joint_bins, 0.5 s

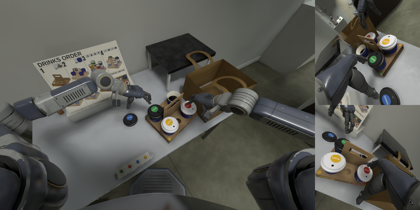R joints 74 82 -106 121 57 -47 29, 417 -198 202, 0 0 -100, 88 47 0, 96, tips 15 -12 123, 24 106 124, 7 106 125, -10 40 66, -21 39 60. L joints 50 74 -96 95 91 -52 -30, 468 100 184, -1 0 -100, -34 94 0, 96, tips 15 12 123, 24 -106 124, 6 -107 125, -10 -40 67, -22 -39 59. Torso joints 671. Base. Head 0 56. Camera 104 0 720, 56 0 -83, 0 -100 0

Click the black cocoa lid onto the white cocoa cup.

127 127 128 128 127 128 129 255 128 128 128 128 128 128 128 128 128 128 128 128 128 128 128 144 94 117 73 157 109 5 255 128 128 128 128 128 128 128 128 128 128 128 128 128 128 128 129 128 128 128 128 128
